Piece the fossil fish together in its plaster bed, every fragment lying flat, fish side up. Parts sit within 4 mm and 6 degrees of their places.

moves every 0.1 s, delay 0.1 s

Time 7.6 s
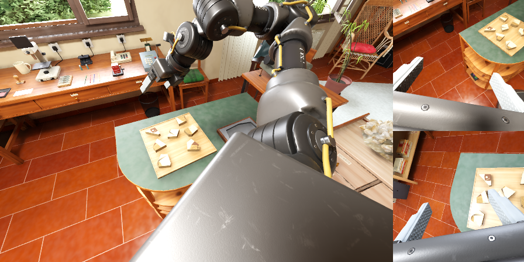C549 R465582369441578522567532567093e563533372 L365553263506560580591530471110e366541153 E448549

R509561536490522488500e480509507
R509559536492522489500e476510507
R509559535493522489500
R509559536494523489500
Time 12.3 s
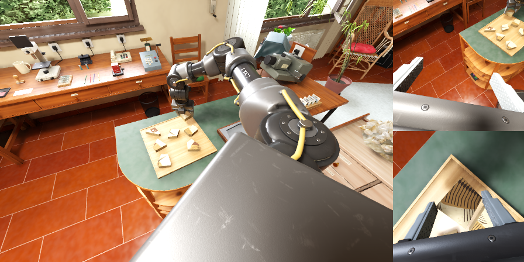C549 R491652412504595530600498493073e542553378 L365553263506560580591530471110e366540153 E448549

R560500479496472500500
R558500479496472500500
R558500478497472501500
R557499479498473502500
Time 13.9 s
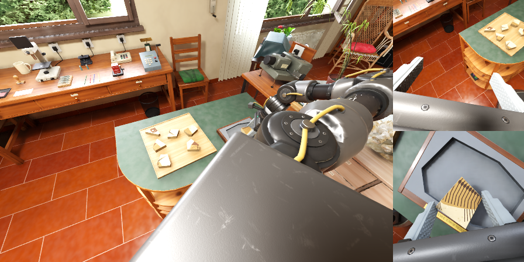C549 R572657383467594510531501595073e619556330 L365553263506560580591530471110e366541153 E448549

R500499500
hold
hold
R500501500
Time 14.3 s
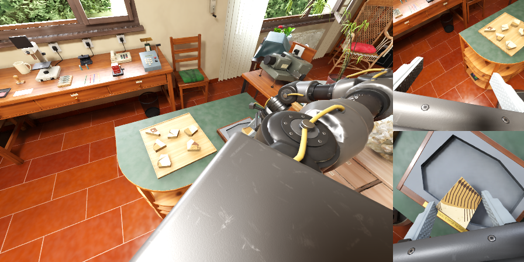C549 R572657383467594510530500595073e619556330 L365553263506560580591530471110e366541153 E448549

R501502500
R501504501
R501506501
R501509500
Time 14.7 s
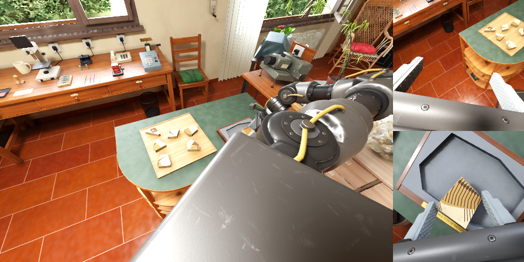C549 R573659383467594510530500595073e619557331 L365553263506560580591530471110e366541153 E448549

R501510499
R500510500
R500509500
R500507499
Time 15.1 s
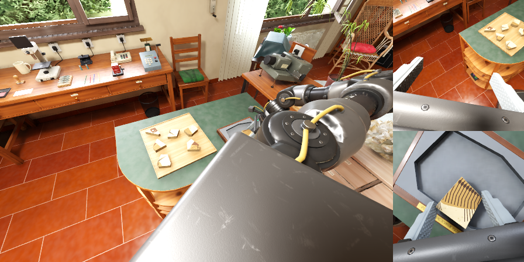C549 R573663383467594510530500595073e618558332 L365553263506560580591530471110e366541153 E448549

R500504499
R500503499
hold
R501500499
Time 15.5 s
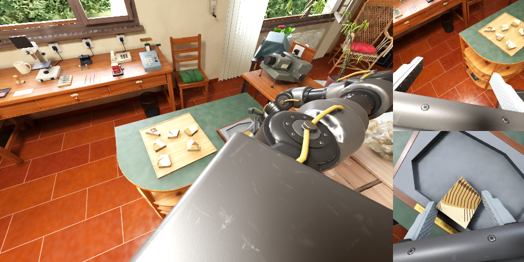C549 R573665383467594510530500595073e617559333 L365553263506560580591530471110e366541153 E448549

hold
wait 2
R500500500499500500510
R500500500500500500506
hold
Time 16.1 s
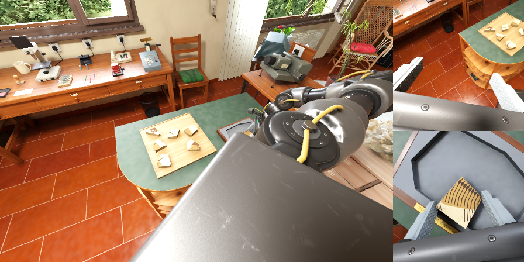C549 R573665383467594510530500595083e617559333 L365553263506560580591530471110e366541153 E448549

hold
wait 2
R500498500
R500495500
R500489499
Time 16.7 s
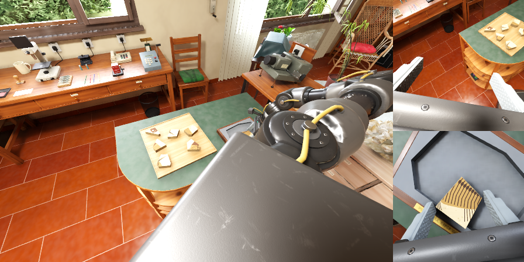C549 R573664383467594510530500595079e618558333 L365554263506560580591530471110e366541153 E448549

R499481499e505494493
R494476498500501498500e505494492
R488475497501503496500e505494491
R475479494504507493500
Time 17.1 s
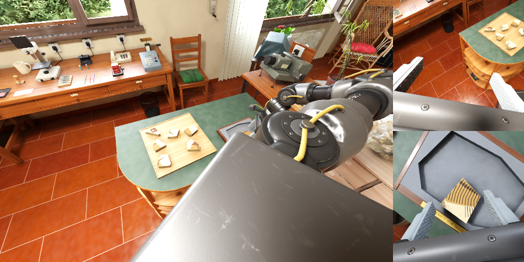C549 R572658382468594511530500595079e619557330 L365554263506560580591530471110e366541153 E448549

R461486489506511489500
R449491486508513488500
R445496485508514489500
R442499484506514493500
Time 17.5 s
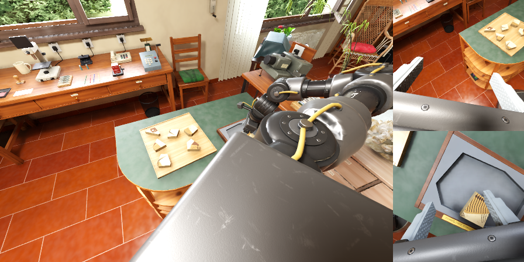C549 R558651379483596521542488590079e616554335 L365553263506559580591530471110e366541154 E448549

R439500483503514497500
R439500481500513501500
R438500479499513503500
R438500477499513503500e412502549
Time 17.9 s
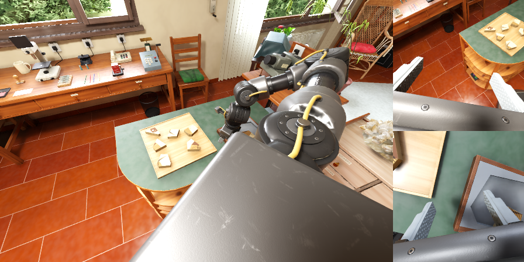C549 R534650372492595529557481580079e593555359 L365553263506560580591530471110e366540153 E448549

R436500475499513503500e399500542
R436499475499512503500e395500529
R438500473499512503500e397501518
R438501472499513504500e398498507
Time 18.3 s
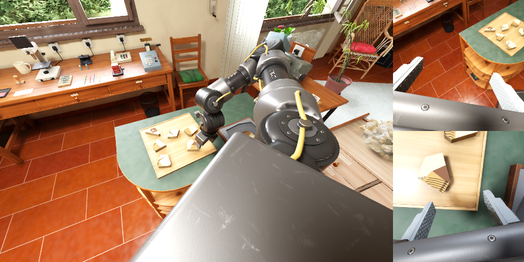C549 R508651362493595529571484569079e556556376 L365553263506560580591530471110e366541153 E448549

R440502471499513505500e401491496
R441505471499512506500e411494487
R441508470499512507500e423504481
R445509472499512507500e437509480
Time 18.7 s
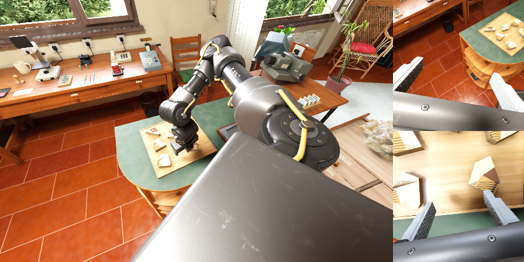C549 R480652349491595529584492554079e508555373 L365553263506560580591530471110e366540154 E448549

R453509476499510507500
R467507482499507505500
R481504489500504504500e478501488
R492501495e488496495
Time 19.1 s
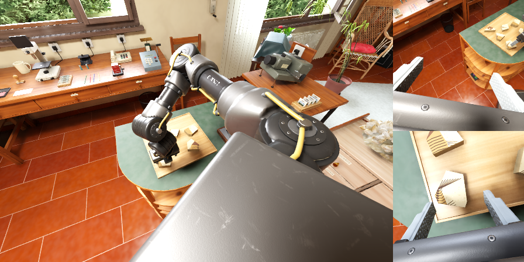C549 R463655341487595529590499543079e493558367 L365553263506560580591530471110e366540154 E448549

R497500499
hold
hold
hold
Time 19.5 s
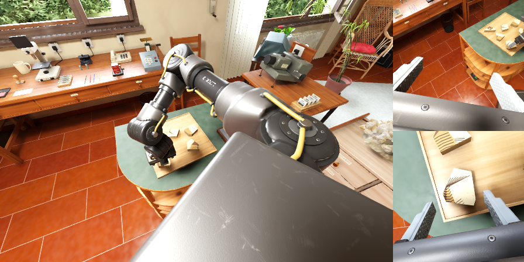C549 R462656340486594530591500542079e491557366 L365553263506560580591530471110e366541153 E448549

R500504501500500500503
R499509503
R498514504
R497517505499500500500
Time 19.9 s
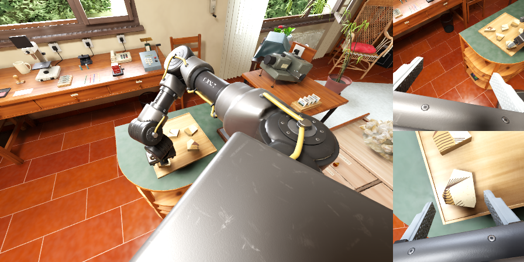C549 R461659341486594530591500542082e492559366 L365553263506559580591530471110e366541154 E448549

R497518506
R497517505
R498512504
R499508502
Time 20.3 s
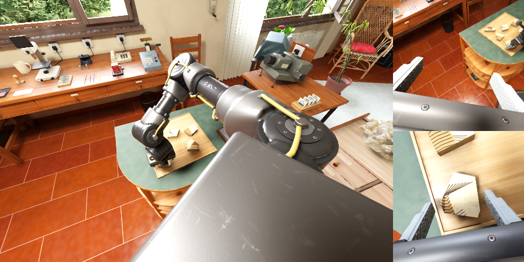C549 R460666343486595529591500542082e494565367 L365553263506560580591530471110e366541153 E448549

hold
R500501500
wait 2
R500500500500500500460
R500500500500500500460
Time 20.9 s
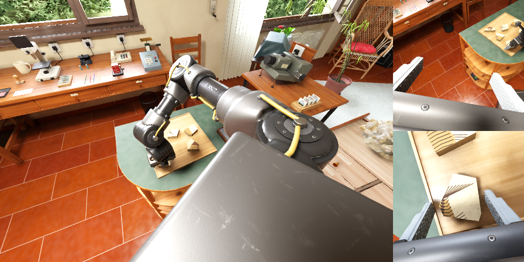C549 R460666343486595529591500542082e495565367 L365553263506560580591530471110e366541153 E448549

R500500500500500500460
R500500500500500500460
R500500500500500500460
R500500500500500500490
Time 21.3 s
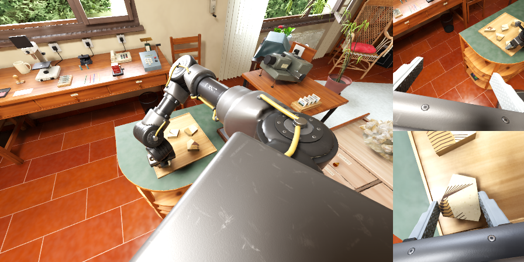C549 R460666343486595529591500542063e495565367 L365553263506560580591530471110e366541153 E448549

R500498500500500500490
R500494500500500500490
R500488500
R501480500
R504475501500501500500
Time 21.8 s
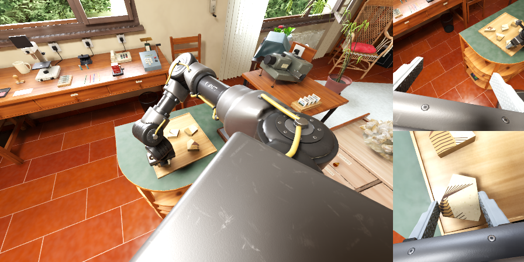C549 R460662343486595529591500542063e495562367 L365553263506560580591530471110e366541153 E448549

R509474503500502500500
R521478508500505500500e515481510
R538484515499509500500e531484514
R552491520498513500500e547490519
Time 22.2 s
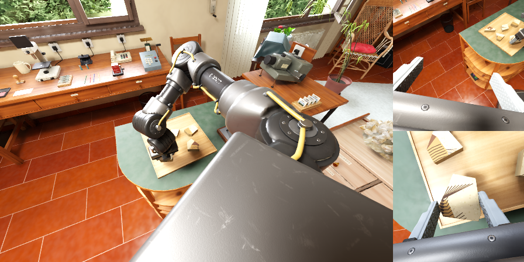C549 R468653347488595530593501536063e502555371 L365553263506559580591530471110e366541154 E448549

R559497523498515499500e555495519
R561499524498515499500e564499516
R560499524499515499500e568499512
R560500523499515500500e574499507
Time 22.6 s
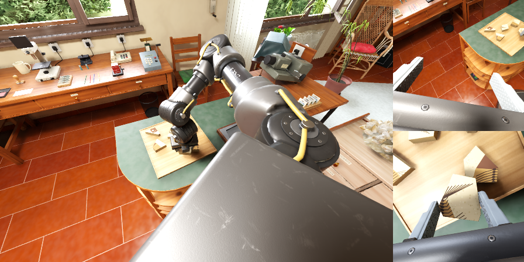C549 R489653355494596528598501518063e520554376 L365553263506560580591530471110e366541153 E448549

R561500523499515500500e577497501
R561500523499515499500
R560498524500515499500
R561499524500515499500
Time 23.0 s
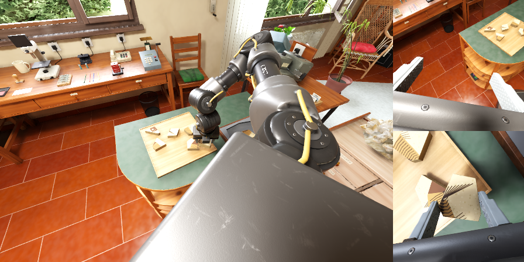C549 R514651364500596528600501497063e551552377 L365552263506560580591530471110e366540154 E448549

R562500524501515499500
R561499524501516499500e571503467
R560500523501515499500
R561500524501515499500
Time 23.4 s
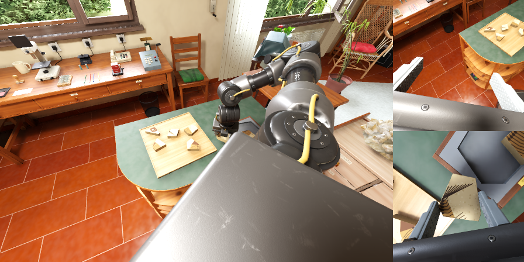C549 R539652374507596527597500475063e582555366 L365553263506559580591530471110e366541154 E448549

R560502524502515500500
R560503524502515500500e542504463
R562506524502516499500e533505468
R558507523502515499500e525504474
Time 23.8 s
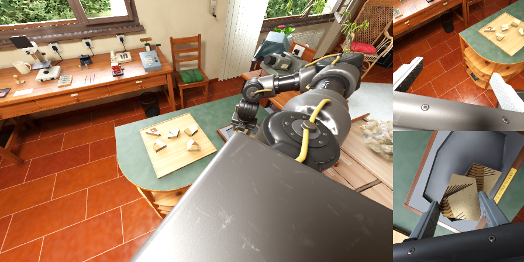C549 R567655385514595526588500453063e606556348 L365553263506559580591530471110e366541153 E448549

R551506520502513499500e517501481
R536503515502509499500e510500488
R522502509502505499500e505501493
R509500503501502499500
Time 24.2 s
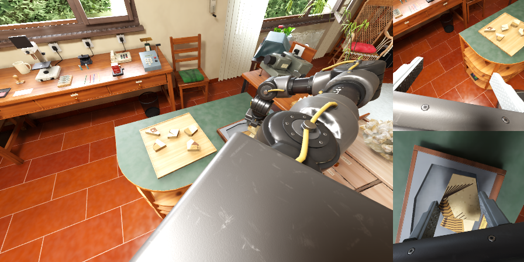C549 R583657391519595526581500441063e611557342 L365553263506560580591530471110e366541153 E448549

hold
R500499500500501500500
hold
hold
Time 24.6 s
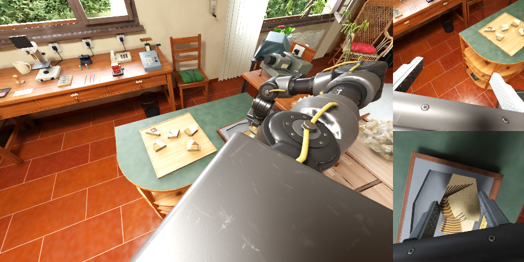C549 R584657391519595526580500440063e611557342 L365553263506560580591530471110e366541153 E448549

R499500500
R500502500
R500505500
R500507500
R500509500
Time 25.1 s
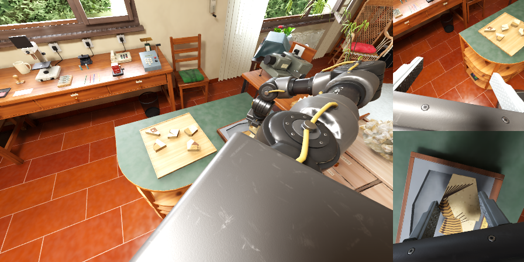C549 R584658392519595526580500440063e611557342 L365553263506560580591530471110e366541153 E448549

R500510500
R500510500
R500508499
R500506498e496496505
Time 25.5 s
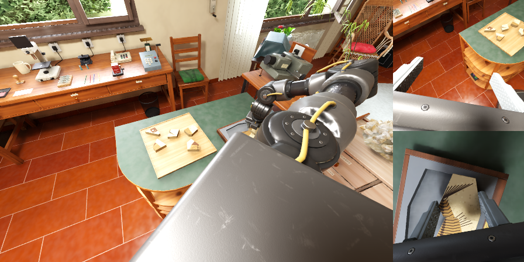C549 R584663392519595526580500440063e609557345 L365553263506560580591530471110e366541153 E448549

R500504498e496495505
R501503499e497496504
R501502499e497499502
Re500498501
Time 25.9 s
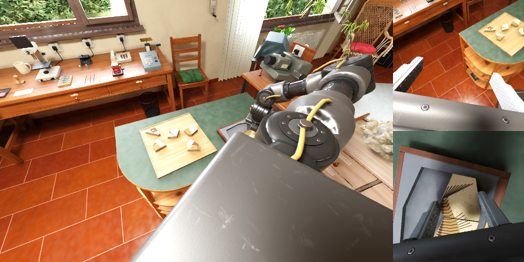C549 R585664391519595526580500440063e607555346 L365553263506560580591530471110e366541153 E448549

hold
R500500500
hold
hold
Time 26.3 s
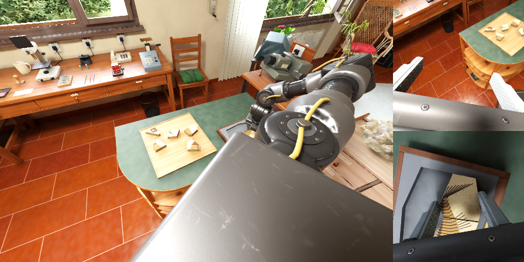C549 R584665391520595526580500440063e607555347 L365553263506560580591530471110e366541153 E448549

R500501500500499500510
R500501500500500500506
hold
hold
R500498500
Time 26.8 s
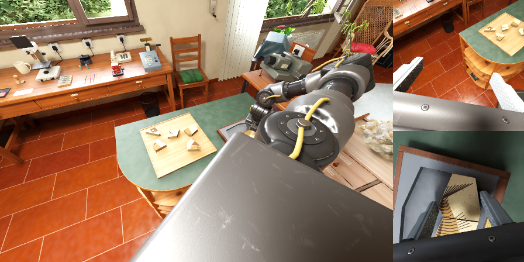C549 R584665391520595526580500440069e607555347 L365553263506560580591530471110e366541153 E448549

R500494500
R500488500
R499481500
R494476500500500501500
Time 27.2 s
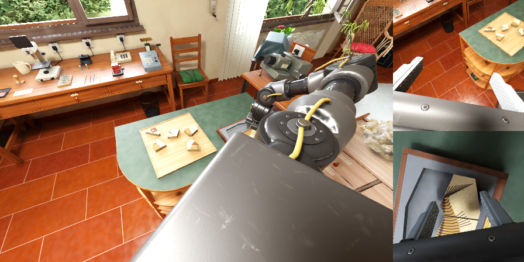C549 R584660391519595526580500440069e609555345 L365553263506560580591530471110e366541153 E448549

R485474500501500503500
R470478501502500506500
R451484502504500510500
R439491503505500511500e487505514
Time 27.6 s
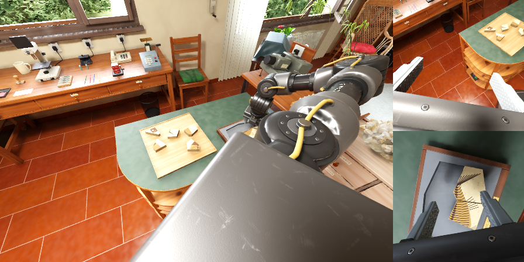C549 R576652392514595528580506440069e610554343 L365553263506559580591530471110e366541154 E448549

R435496503504501511500
R436499503503501509500
R437500502501502506500
R436500501501502503500
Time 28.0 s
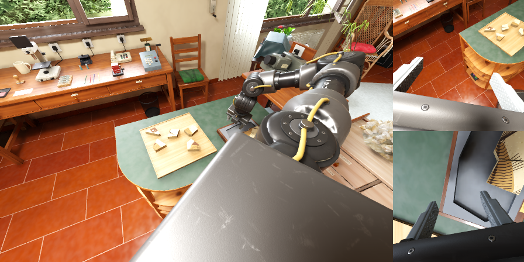C549 R550650393501594534577521440069e603555351 L365553263506560580591530471110e366541153 E448549

R436500501500502501500
R437501501499502499500
R439503501498503497500e427499535
R440505500498504494500e415497531
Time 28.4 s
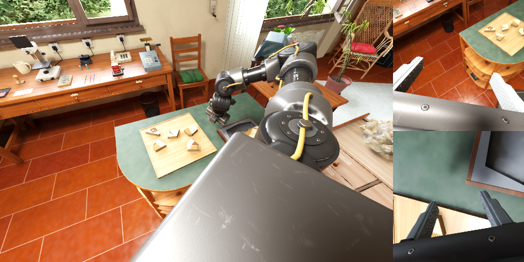C549 R524651393501594533575521437069e580555367 L365553263506560580591530471110e366541153 E448549

R439508501496505490500
R444509500495505487500
R451509499496504488500
R464506499497503491500
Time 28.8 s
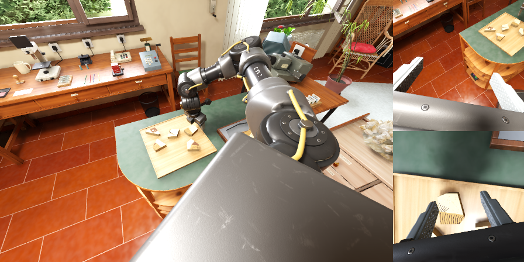C549 R499655394519595526572505431069e536556378 L365553263506560580591530471110e366540153 E448549

R479503499498502495500e460501497
R492501500e479497498
R498501500
hold
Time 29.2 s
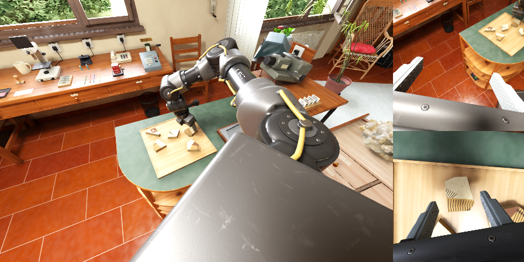C549 R493656394524594524571500430069e525556377 L365554263506560580591530471110e366541153 E448549

hold
hold
R501504501
R502508502
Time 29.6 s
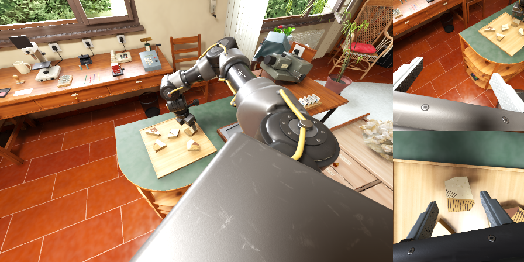C549 R493656394523594524571501430069e525556377 L365553263506560580591530471110e366541153 E448549

R504514504
R504518505
R504519505
R503516504
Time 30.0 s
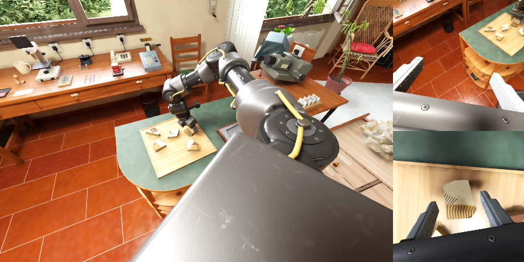C549 R494663396523594524571500430069e525560377 L365553263506560580591530471110e366541153 E448549

R503512503
R502508502500499500500
R502504501
R501501500500500500500
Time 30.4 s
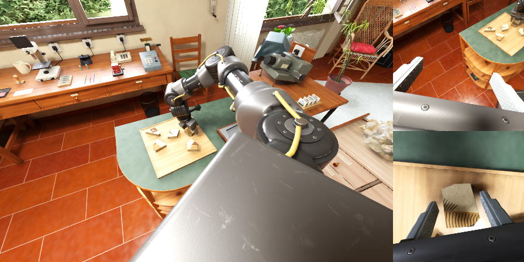C549 R495667397523594524572500430069e525562377 L365553263506560580591530471110e366541153 E448549

hold
hold
R500499500500500500460
R500499500500500500460
R500500500500500500460
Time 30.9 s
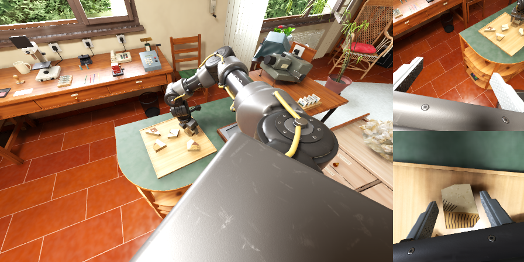C549 R495667397523594524572500430067e525562376 L365553263506560580591530471110e366541153 E448549

R500500500500500500460
R500500500500500500490
R500500500500500500490
R500498500500500500490
R500495500
R500488500
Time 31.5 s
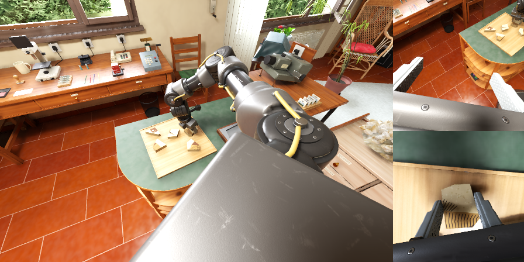C549 R495666396523594524572500430051e525562376 L365553263506560580591530471110e366541153 E448549

R500481500
R503475500500499500500
R509473500499496500500
R522477501498490500500
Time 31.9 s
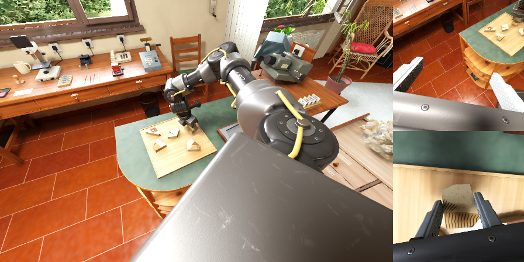C549 R496658397523594524572500431051e530556377 L365553263506560580591530471110e366541153 E448549

R537485502498483501500
R551492503497478502500
R558497503497475502500
R560499503498473502500
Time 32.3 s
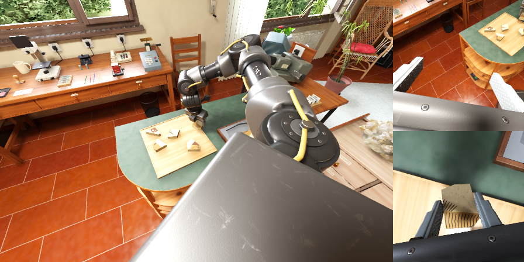C549 R509653397517595526585499447051e547553377 L365554263506559580591530471110e366541153 E448549

R559500503499473501500
R559500503500473501500
R559501503501472501500
R560503503502472501500
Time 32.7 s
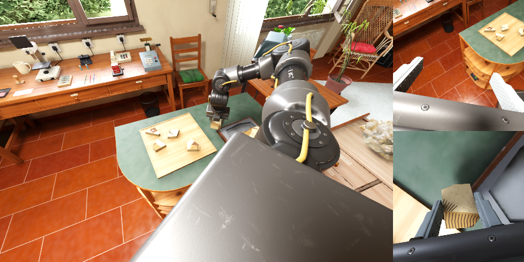C549 R533653399505596528598500482051e580554367 L365553263506559580591530471110e366541153 E448549

R562506503503472501500
R559507504503473501500
R551506503503477500500
R536503502503483500500
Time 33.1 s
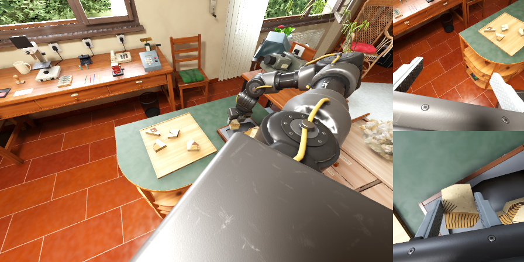C549 R560656400491595530597501525051e608555346 L365553263506559580591530471110e365541153 E448549

R521502501502489500500
R509501501
hold
R501499500501500500500
